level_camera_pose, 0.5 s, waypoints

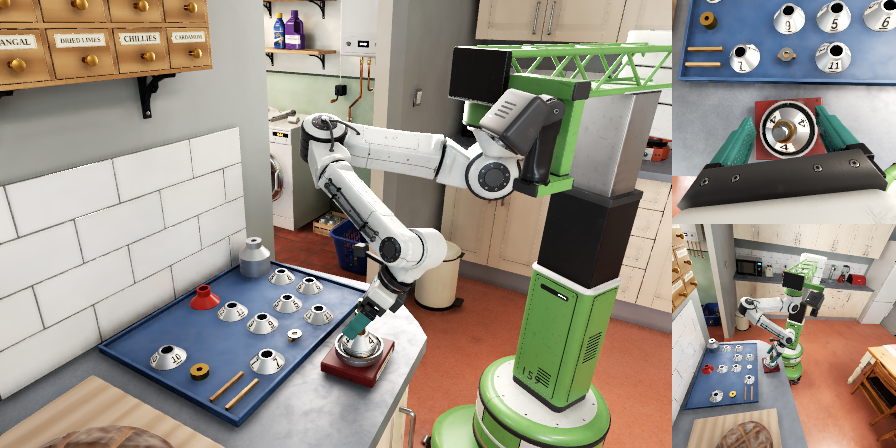R 50 580 834, -52 84 17, 32 0 95, 83. Base. Camera 689, 0 40 92, 100 -1 0
R513645458448584517532500595083 B500500500

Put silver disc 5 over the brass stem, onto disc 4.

R498638476448584516530500595083
